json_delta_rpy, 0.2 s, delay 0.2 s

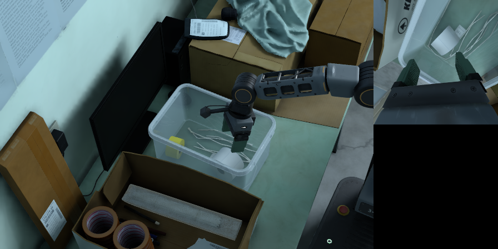R 261 -492 202, 25 -8 -96, -71 -69 -13, 80. Camera 1239 -22 1677, -51 -33 -79, -48 87 -5

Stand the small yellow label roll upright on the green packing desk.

{"arm": {"position": {"x": -5.2, "y": -35.2, "z": -21.8}, "rotation": {"roll": -0.2, "pitch": -2.2, "yaw": -7.8}}}
